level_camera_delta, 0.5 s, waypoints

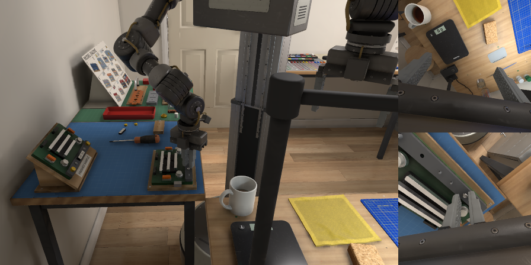R -27 533 791, 0 100 0, 88 0 -47, 14. L 298 227 524, 0 100 0, 81 0 -59, 110. Camera 590, 1 47 88, 100 -2 0

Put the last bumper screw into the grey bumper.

R462491603501411500506 L500500500
